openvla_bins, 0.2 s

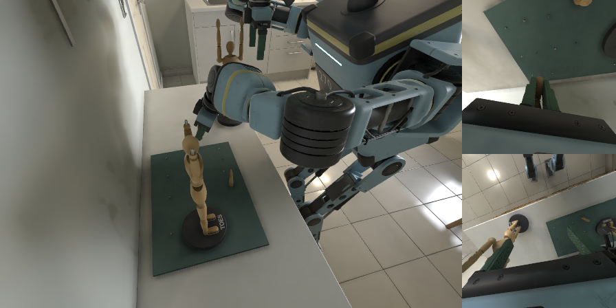R 81 -341 729, 0 72 69, 13 68 -72, 110. L -99 -64 722, -39 59 71, -26 67 -70, 14. Base. Camera 629, 0 -72 -69

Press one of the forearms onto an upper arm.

128 128 128 128 128 128 255 139 114 95 128 128 128 0 128 128 128
